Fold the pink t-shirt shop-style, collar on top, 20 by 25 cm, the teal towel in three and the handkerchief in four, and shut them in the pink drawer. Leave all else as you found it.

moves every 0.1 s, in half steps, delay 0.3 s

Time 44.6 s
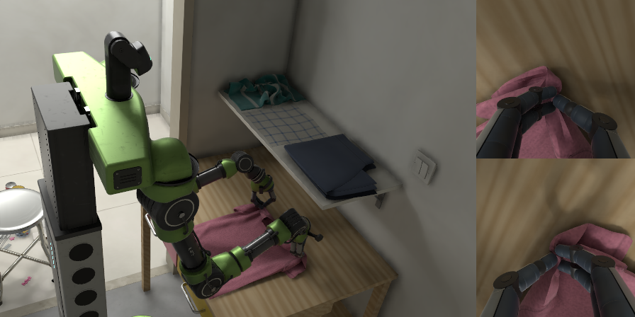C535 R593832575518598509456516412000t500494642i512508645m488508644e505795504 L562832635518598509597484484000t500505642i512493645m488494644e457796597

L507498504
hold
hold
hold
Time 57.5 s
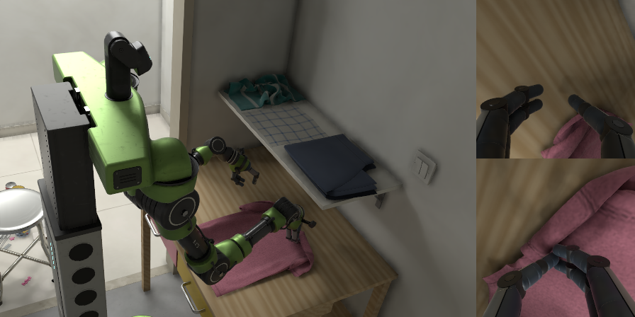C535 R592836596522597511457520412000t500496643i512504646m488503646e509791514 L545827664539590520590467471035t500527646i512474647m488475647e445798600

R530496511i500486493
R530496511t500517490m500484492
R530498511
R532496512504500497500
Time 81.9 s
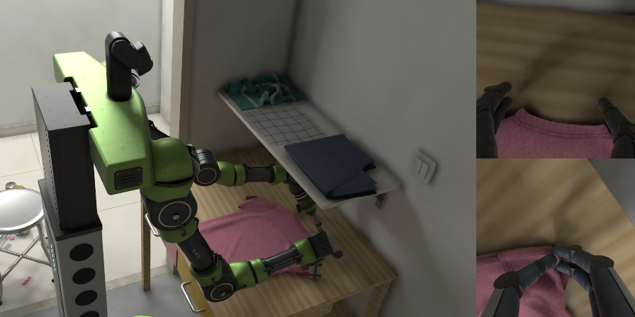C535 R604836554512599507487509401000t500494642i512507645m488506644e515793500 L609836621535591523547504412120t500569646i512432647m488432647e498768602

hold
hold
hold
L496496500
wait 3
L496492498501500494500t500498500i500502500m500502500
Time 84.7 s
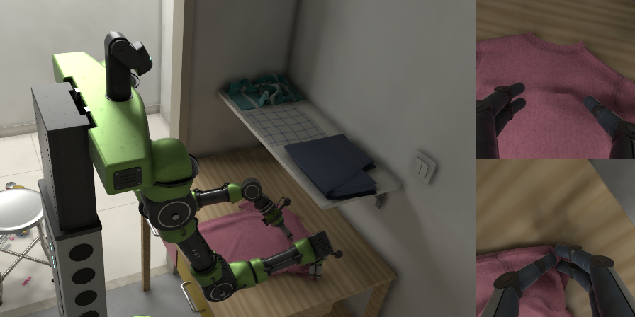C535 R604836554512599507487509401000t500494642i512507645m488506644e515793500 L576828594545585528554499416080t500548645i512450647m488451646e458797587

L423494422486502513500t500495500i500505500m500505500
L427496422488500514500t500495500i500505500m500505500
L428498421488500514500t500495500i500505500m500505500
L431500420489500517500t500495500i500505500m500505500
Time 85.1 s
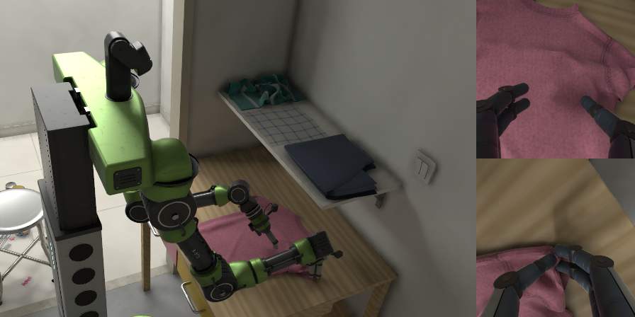C535 R604836554512599507487509401000t500494642i512507645m488506644e515793500 L561826580539590521554496416069t500543645i512455647m488457646e447799584

L432500418489500517500t500495500i500505500m500505500
L434500417489502517500t500495500i500505500m500505500
L434502417490502515500t500495500i500508500m500505500
L439502422490500515500t500495500i500505500m500505500
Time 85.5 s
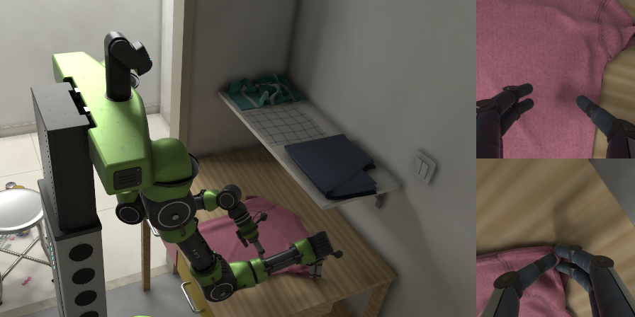C535 R604836554512599507487509401000t500494642i512507645m488506644e515793500 L548827565530594514554496416058t500537645i512461647m488463646e440800583

L442502425490500515500t500495500i500505500m500505500
L450502432490500515500t500495500i500505500m500505500
L454502436490500515500t500495500i500505500m500505500
L460504446490500515500t500495500i500505500m500505500
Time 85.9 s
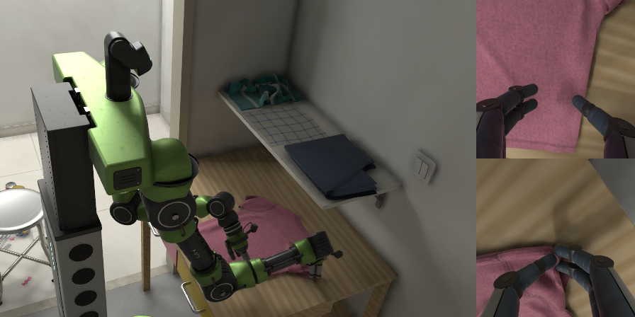C535 R604836554512599507487509401000t500494642i512507645m488506644e515793500 L536827550521597509554496416046t500531645i512468647m488468646e436801582

L465504453491502513500t500496500i500505500m500505500
L473504461492502512500i500505500m500505500
L476504468495500509500t500495499i500504499m500503499
L481506472498500508500t500491497i500506498m500506498
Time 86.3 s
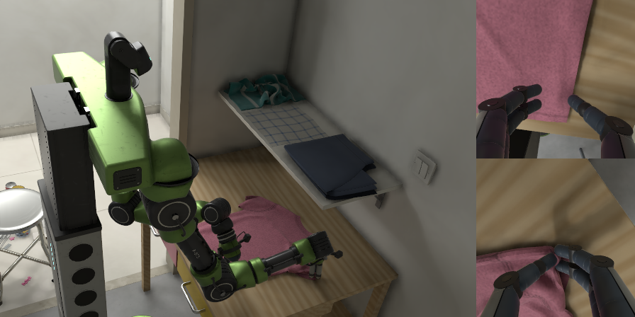C535 R604836554512599507487509401000t500494642i512507645m488506644e515793500 L528828539512599503555496416034t500525645i512473647m488474646e436801581

L483508476498500508500t500499500i500501500m500501500
L486510479498500508500t500503501
L486512484499500506500
L488512487500500504500t500503501
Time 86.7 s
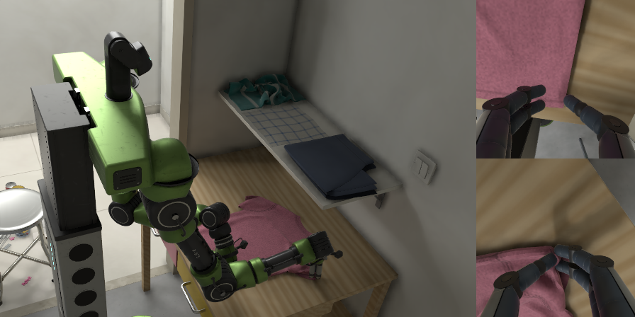C535 R604836554512599507487509401000t500494642i512507645m488506644e515793500 L524829533506600500554497416022t500518644i512479645m488480645e436801580

L492510489500500504500
hold
hold
hold
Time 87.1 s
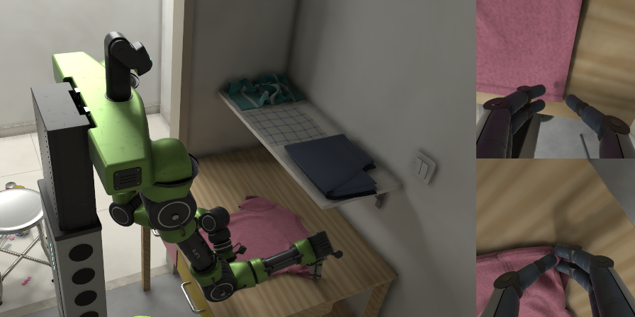C535 R604836554512599507487509401000t500494642i512507645m488506644e515793500 L522831530502600500555499416027t500523645i512478646m488479646e437801580

L497500501
hold
hold
L497502501
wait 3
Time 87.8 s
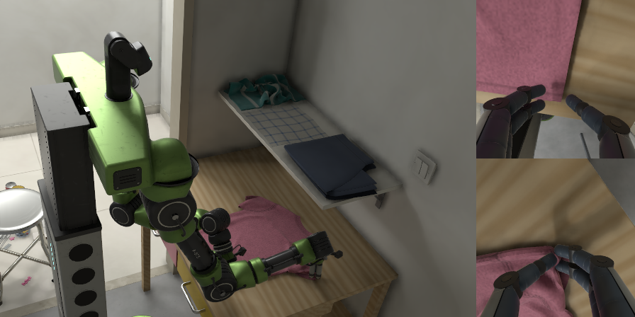C535 R604836554512599507487509401000t500494642i512507645m488506644e515793500 L522832529500600500555500416028t500523646i512478646m488479646e437801580

L499504502
L498508504
L498514504
L498516504
L500518504
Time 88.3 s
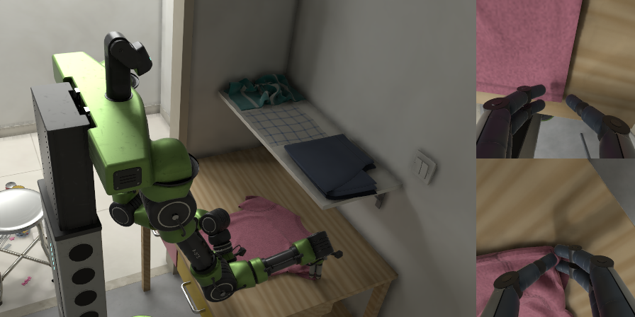C535 R604836554512599507487509401000t500494642i512507645m488506644e515793500 L522832529500600500555500416028t500523646i512478646m488479646e437801580

L499516506
L498516504
L498514504
hold
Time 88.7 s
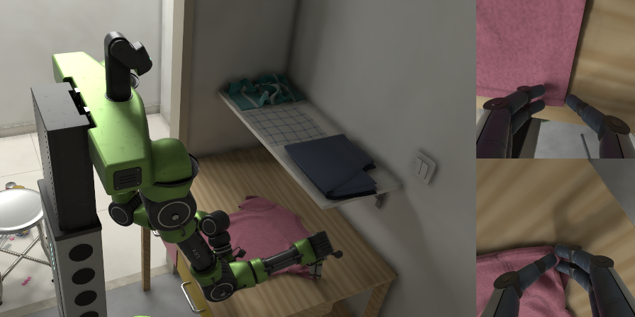C535 R604836554512599507487509401000t500494642i512507645m488506644e515793500 L522835530500600500555500416028t500523646i512478646m488479646e436801580

Lm500499501
hold
Li500499501
Lm500498502
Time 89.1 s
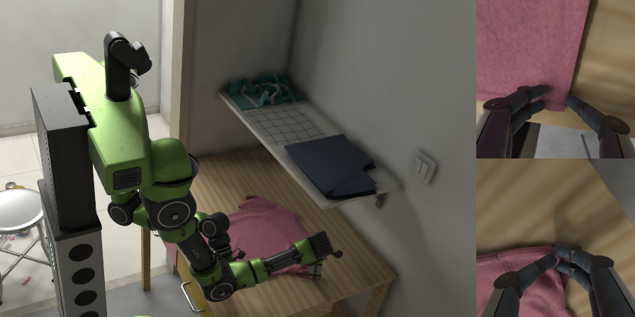C535 R604836554512599507487509401000t500494642i512507645m488506644e515793500 L522837531500600500555500416027t500523646i512479646m488479646e436801581

Lt500498500i500501501m500500501
Lt500495499i500502500m500501500
Lt500491497i500506499m500505499
Lt500490496i500507498m500507498
Lt500492497i500507498m500507499
Lt500494498m500505499
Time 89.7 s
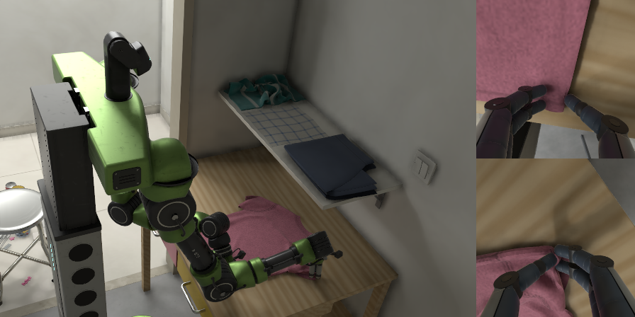C535 R604836554512599507487509401000t500494642i512507645m488506644e515793500 L522837531500600500555500416023t500520645i512480646m488480646e436801581

Lt500497500i500503500m500503500
Lt500496499i500505499m500504499
Lm500503500
Lt500493498i500507499m500506499
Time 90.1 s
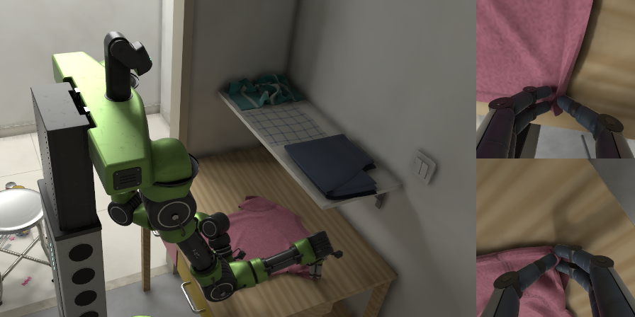C535 R604836554512599507487509401000t500494642i512507645m488506644e515793500 L522838531500600500555500416006t500510642i512487644m488487644e436801581

hold
Lt500490496i500508497m500509497
Li500508497
Lt500490496i500509497m500509497
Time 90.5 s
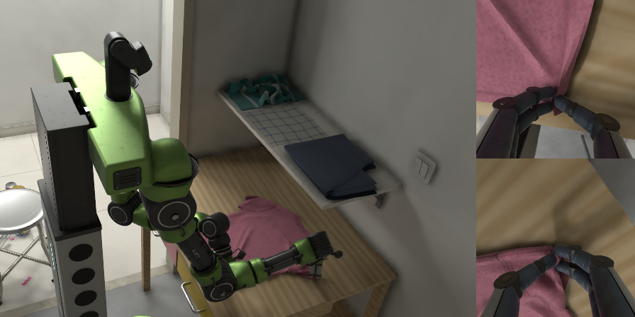C535 R604836554512599507487509401000t500494642i512507645m488506644e515793500 L522838531500600500555500416000t500506641i512491644m488491643e435801581

hold
L497502501t500488494i500511496m500511496
Lt500486493i500512495m500512495
Li500513495m500513495
hold
hold
L498504499t500485492i500513494
hold
Lm500513494
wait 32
R496490503499498497500 L497498501496500498500
R495482504499496493500 L496492503493500496500
R492474507499494488500 L495488506488500494500
R490472511499494488500 L494484508486500493500
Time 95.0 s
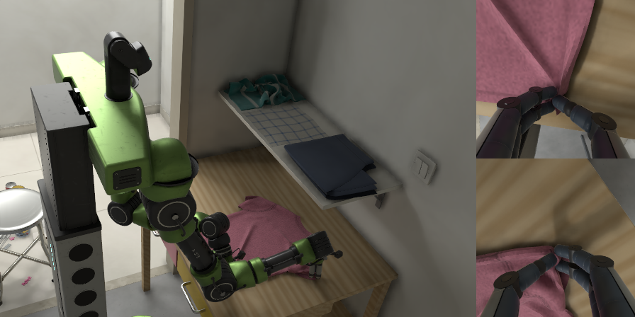C535 R604836554512599507487509401000t500494642i512507645m488506644e515793500 L522838531501600500555500416000t500504641i512493644m488493644e435801581

R488470514500494487500 L493482510486500493500
R489468517498494486500 L492482512484500492500
R487468520498492486500 L491482513484500492500
R485468524499492484500 L490480515482500491500
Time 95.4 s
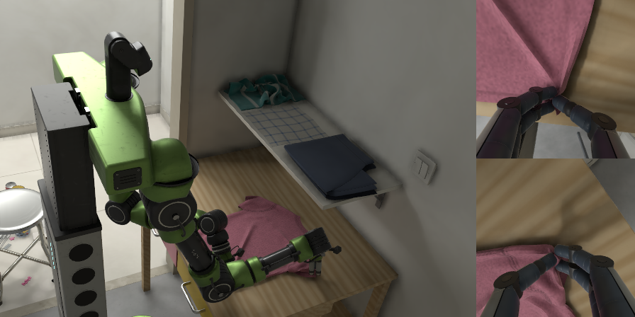C535 R603832555518598507490509401000t500494642i512507645m488506644e513794500 L522836532503600493555493417000t500504641i512494644m488493644e432801582

R482468527499492484500 L488480519482500491500
R480468530499492484500 L486482520482500491500
R479468537499490484500 L486482522482500491500
R477470540500490482500 L485484524480500490500
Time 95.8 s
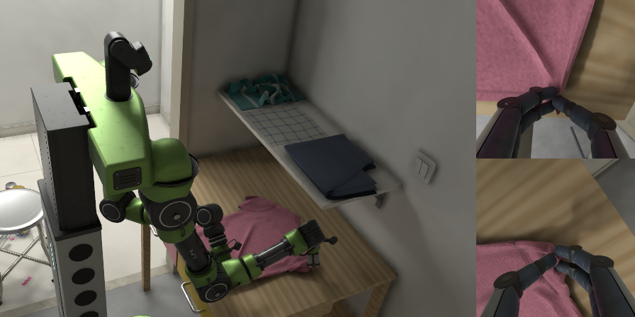C535 R601826558526596507496509400000t500494642i512507645m488506644e510795500 L521833534509598483554481418000t500504641i512494644m488493644e427801584

R475472541500490482500 L485486526480500490500
R473474545500490482500 L484488528481500488500
R472478546498490481500 L482490527482500491500
R472482551498490481500 L482494527484500492500
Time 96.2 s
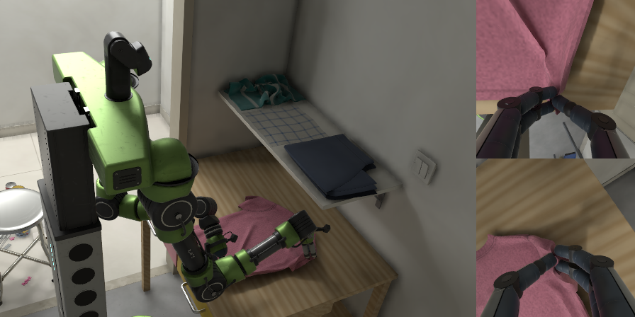C535 R598821565536593509502509400000t500494642i512507645m488506644e507796501 L518829537514595472552469421000t500504641i512494644m488493644e419801586

R471486553499490479500 L485496526488500494500
R471490553498492481500 L485500526489500495500
R470494554495496488500 L485502526491500495500
R470498554491500495500 L485504524491500495500
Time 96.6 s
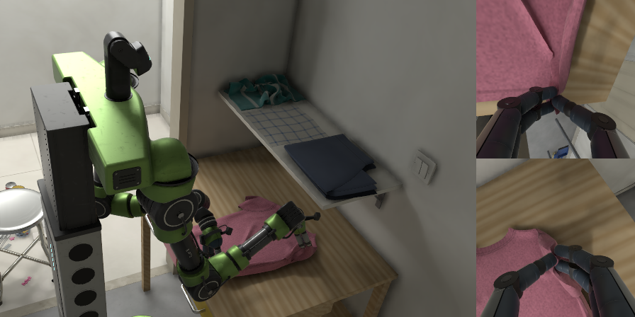C535 R594817573546588511509507401000t500494642i512507645m488506644e503796503 L516827542520590461550457425000t500504641i512494644m488493644e411800586

R472500555487502498500 L486506522491500495500
R473506553487504500500 L487510520491500495500
R474510552487504500500 L488512519493500496500
R474514547487504500500 L490512515493500496500
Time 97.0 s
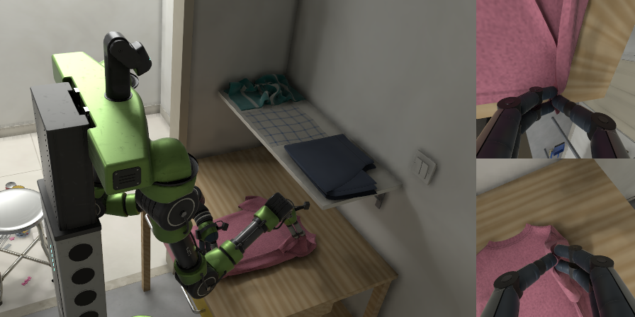C535 R589815583553584509513503401000t500494642i512507645m488506644e501796506 L513828547523586455549450428000t500504641i512494644m488493644e406798584

R475516545488504501500 L492512512493500496500
R476520542488504501500 L493514510493500496500
R478522538488502501500 L494514508493500496500
R480524535487502500500 L494514508493500496500
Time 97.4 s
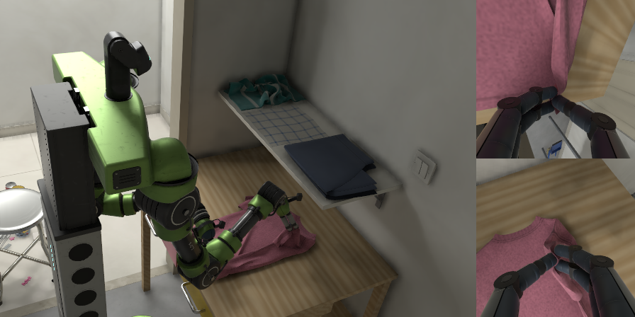C535 R584817593553585501511494401000t500494642i512507645m488506644e502794512 L511829550525583451547445431000t500504641i512494644m488493644e403798581

R484524532488502501500 L495512506496500495500
R485526529488504501500 L495512504495500497500
R488526523488504501500 L497508501496500498500
R488528519491504500500
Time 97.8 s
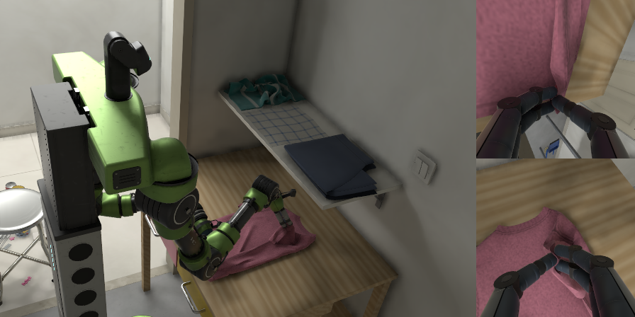C535 R580822600553585493509486401000t500494642i512507645m488506644e503792519 L510832552527580447546441434000t500504641i512494644m488493644e402797580

R490526515491502500500
R492526512491502500500
R493524510491502500500
R496520507493502501500
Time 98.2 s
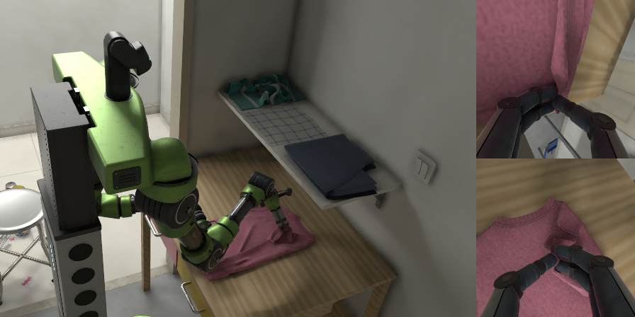C535 R578827605552584485506479402000t500494642i512507645m488506644e504789524 L510834553528579445545438435000t500504641i512494644m488493644e401797579

R496514503
hold
R498500499
hold
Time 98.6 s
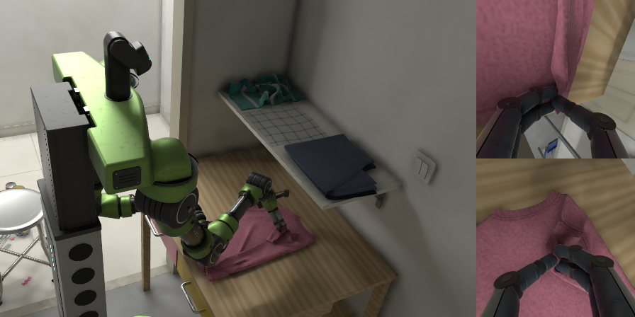C535 R577832607552583479505473404000t500494642i512507645m488506644e504787528 L510834553528579445545438435000t500504641i512494644m488493644e401797579

hold
hold
hold
R501498498 L500500496
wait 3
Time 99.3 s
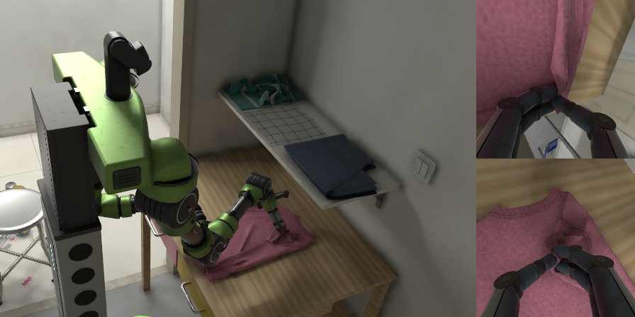C535 R577832607552583479505473404000t500494642i512507645m488506644e504787528 L510834553528579445545438435000t500504641i512494644m488493644e401797579

hold
R499502497 L496500503
R499504497 L494502508498500499500
R500506496 L491504509
L491504509498500499500
R499504497 L491504509498500499500
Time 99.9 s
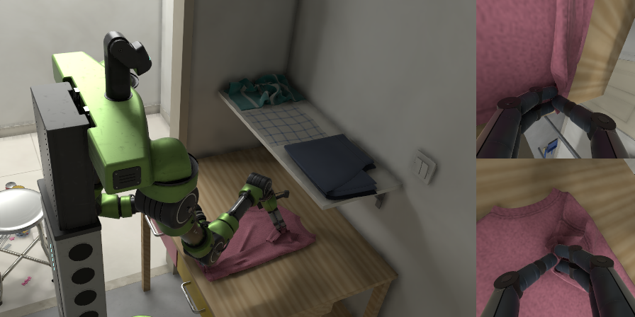C535 R577833607552583479505473404000t500494642i512507645m488506644e504787528 L510834553528579445545438435000t500504641i512494644m488493644e401797579

R499502497 L493502510496500498500
R499502497 L494502508
Rt500515492i500488494m500488494 L495500506t500488494i500511495m500512495
Rt500510496i500492497m500492497 L495500504t500492497i500508497m500508497
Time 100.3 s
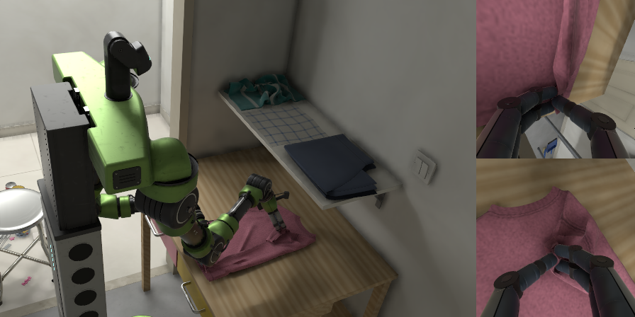C535 R577834607552583479505473404000t500494642i512507645m488506644e504787528 L509834555529578444545437436000t500504641i512494644m488493644e401797577

Rt500508497i500493497m500494498 L496500503t500494498i500506498m500507498
Rt500504498i500496498m500497499 Lt500498499i500503499m500504499
R498498499t500496501i500503500m500503500 L497498501t500506502i500497501m500498501
Rt500491502i500507501m500508501 L497498501t500511503i500492501m500493501
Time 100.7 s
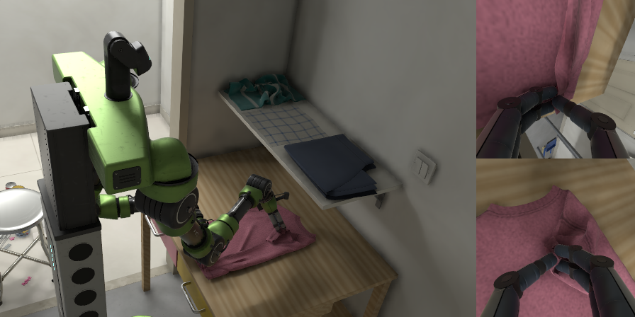C535 R577834607552583479505473404000t500494642i512507645m488506644e504787528 L508835556529577443544436437000t500504642i512493645m488493644e401797576

R497496501t500490503i500508502m500508502 L497498501t500511503
Rt500490502i500508501m500509501 L499498502t500510502i500492501m500491501
R499496502t500494501m500506501 L499498502m500495501
R499494502t500495500i500505500m500505500 L498498504t500505500i500495500m500494500
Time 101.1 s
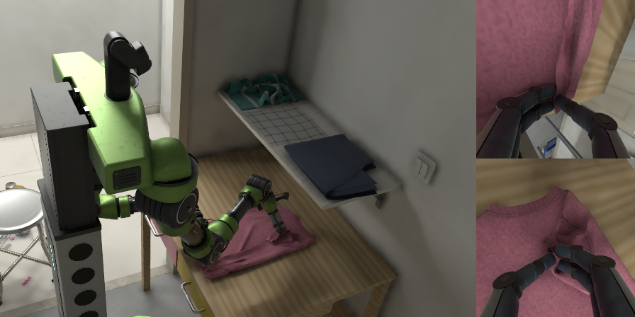C535 R577834607552583479505473404002t500490644i512510645m488509645e504787528 L507835557529577443544436437001t500509644i512490646m488491645e400797576

R496494503i500504500m500504500 L496496503t500504500i500496500m500496500
R495492502505498498500 L496494503505500503500
R493488501513496497500t500498500i500502500 L495490504512500506500t500502500i500498500m500498500
R491482500517496497500t500499500 L495484506518500509500
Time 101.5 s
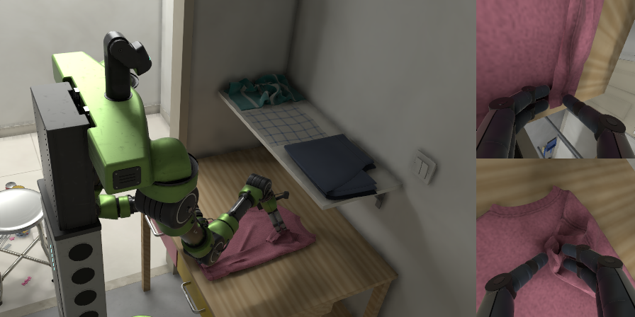C535 R577834607552583479505473404020t500481646i512518646m488518647e504787528 L507835557529577443544436437019t500519645i512483647m488483646e401797576

R487478498517496497500t500499500i500501500m500501500 L494478508519500507500t500501500i500499500m500499500
R485472499517494497500 L493472510518500509500i500499500
R482470500517494497500t500499500i500501500m500501500 L492470512518500509500t500501500i500499500m500499500
R481464502518494496500m500501500 L492466512520500510500i500499500
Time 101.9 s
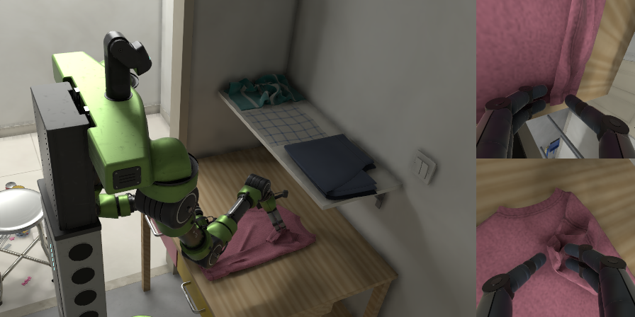C535 R576832608553584485506478403025t500478645i512521647m488520646e503789525 L507833559527581448546441433025t500522645i512480647m488479646e400797576

R481466502517496497500 L492468512518500509500
R487474500 L494476508512500506500
hold
R496496498503500499500
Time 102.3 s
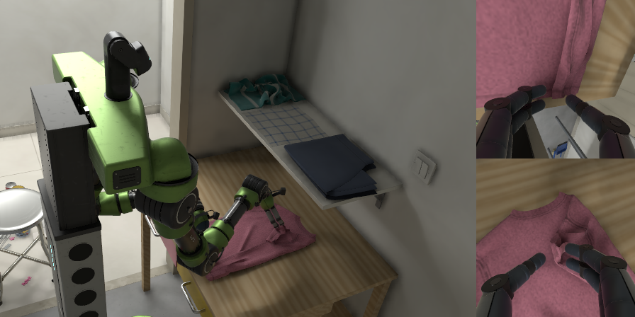C535 R573826608555584496510489401027t500477645i512521647m488521647e500792520 L505828561522588457549452427027t500523645i512479647m488479646e401797577

R498500499
hold
hold
R497496485501498503500 L491496518504500500500
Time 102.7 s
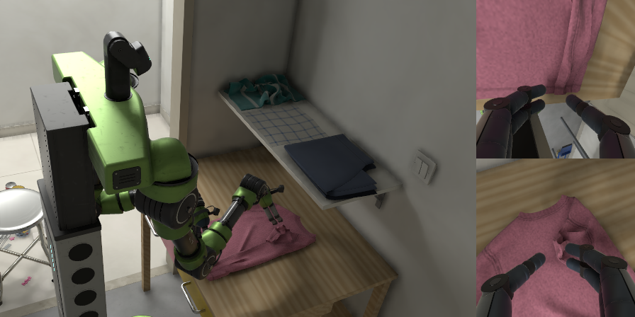C535 R571823609555583501510494401028t500477646i512522647m488522647e499793519 L504825562520591462551458425028t500523645i512478647m488478646e402797578

R492494471502496505500 L483494538508500502500
R490494461503496508500 L476490555510498503500
R487494460503496508500 L476490560512498504500
R485494459503496508500 L478490565513498502500
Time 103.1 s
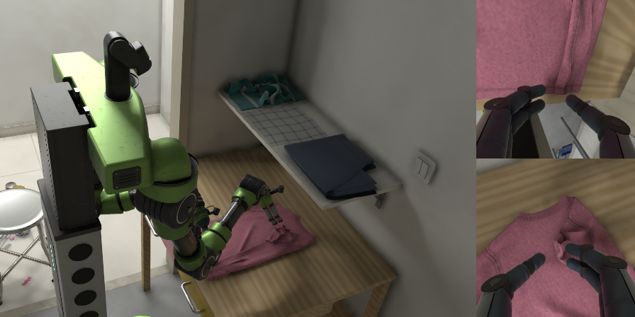C535 R571823608555584501511495401028t500477646i512522647m488522647e498793518 L504825563519591463550458424028t500523645i512478647m488478646e402797577

R482494460503496508500 L481492569514498503500
R479494458504494509500 L483490572514498503500
R473494460504494509500 L485492573516498504500
R469494460503494511500 L489492575516498504500
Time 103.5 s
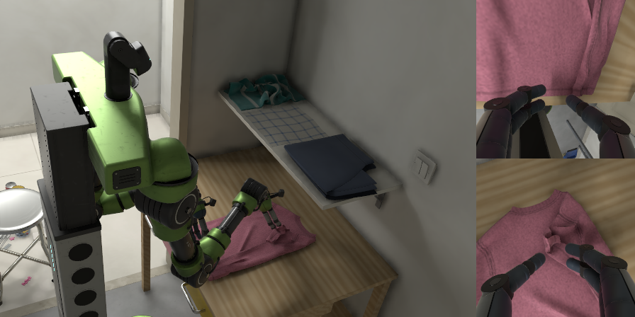C535 R569822601551586504514497401028t500477646i512522647m488522647e497796512 L500824574519593469552464422028t500523645i512478647m488478646e403797573

R465496462503494511500 L492492577518496505500
R461496467503494511500 L495494576518496505500
R455498470503496513500 L500496574518496505500
R448498474500496513500 L504496572517498502500
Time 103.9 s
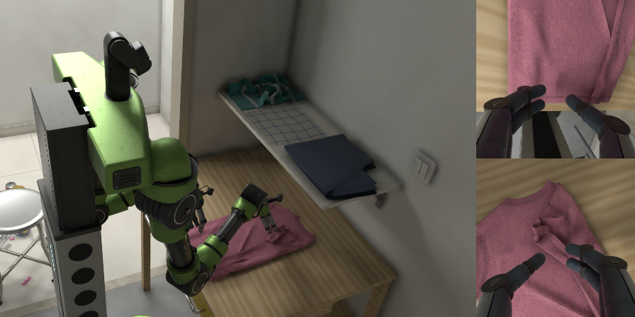C535 R565822594545589508517500402028t500477645i512522647m488522647e494798506 L497822588518596478553472420028t500523645i512478647m488478646e408798571

R440500476497496514500 L508498572518498500500
R431500481495494513500 L516500573518496496500
R423500483495494513500 L524502577519496494500
R417500487495494515500 L532504582518496491500
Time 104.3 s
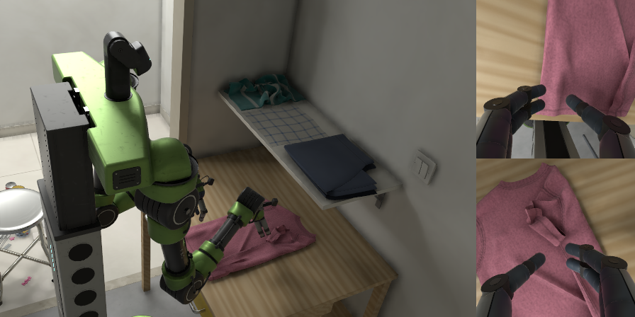C535 R557821589538592511520503402028t500477646i512522647m488522647e490799500 L497822602516598488556481419028t500523645i512478647m488478646e415800573

R414500488496494516500 L541506586519496489500
R412502491496494516500 L550506586519496489500
R412502493496494516500 L557508585519496489500
R414502497495494515500 L561508583519496489500
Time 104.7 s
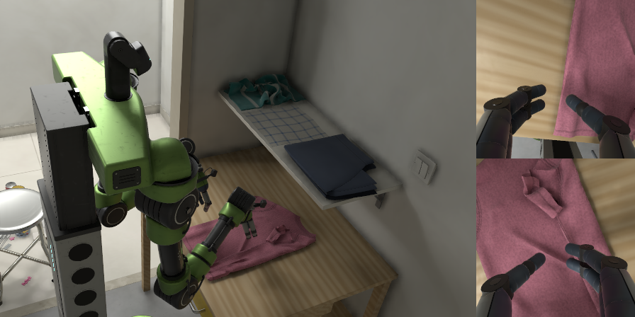C535 R543822586530595510524503403028t500477645i512522647m488522647e486800496 L501822617519598499557488419028t500523645i512478647m488478646e421801577

R420502499495494515500 L564510577520496488500
R428502501496494516500 L566510569518496487500
R434502502497496514500 L566510560517496489500
R440504503497496510500 L565508549516498490500
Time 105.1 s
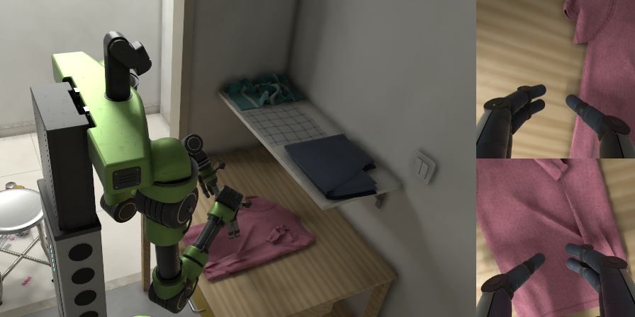C535 R527822584520598508527503404028t500477646i512522647m488522647e483801493 L512824633526596511558493419028t500523645i512478647m488478646e430801585

R445506503496496507500 L564508537514498494500
R448506505496496507500 L567508527
R450508506496498507500 L569508519504498500500
R451508509497498505500 L571510514504498502500
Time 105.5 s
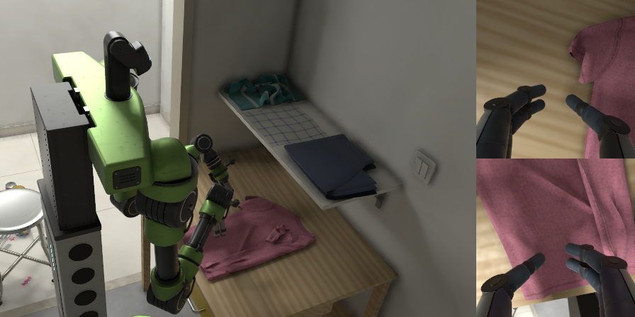C535 R514823585512599506530503405028t500477646i512522647m488522647e481801491 L524826646531593521560498420028t500523645i512478647m488478646e436801591

R451510509497496505500 L569510510503498504500
R455510509499496506500 L563508508503500504500
R457510509499496506500 L555506506
R461510511497498505500 L544506502504500502500
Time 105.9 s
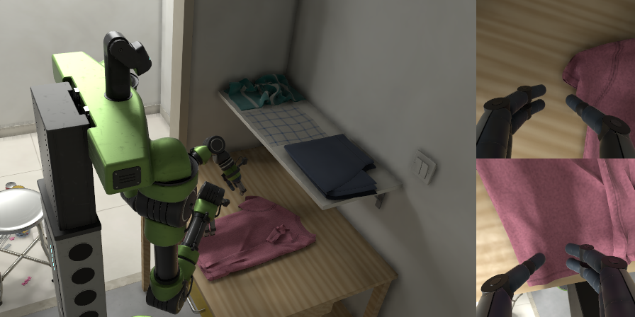C535 R505824586508600504531501405028t500477645i512522647m488522647e481801491 L537828650531592525560501420028t500523645i512478647m488478646e444799597

R462512512497498505500 L531504500
R467512512 L519500498502498501500
R469512511498498504500
R473510513498498504500
